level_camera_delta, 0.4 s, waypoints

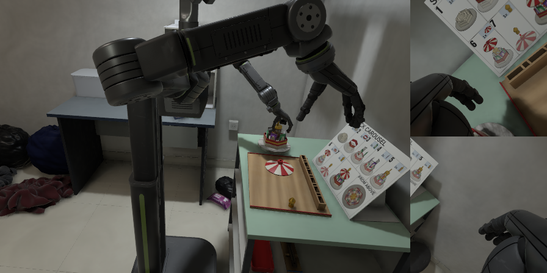R 251 199 492, 0 100 0, 100 0 -4, 81, tips 13 -10 103, 18 89 104, 3 90 105, -11 90 102, -24 88 86. L 411 570 1224, -1 100 1, -100 -1 5, 60, tips 13 -3 104, 20 -75 105, 5 -76 105, -8 -33 55, -18 -33 50. Base. Camera 720, 2 45 89, 100 -5 0

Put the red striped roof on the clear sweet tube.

R500500499500500500500 L483573364498500499499t500500500i500499500m500500500r500499499l500500500 B500500500
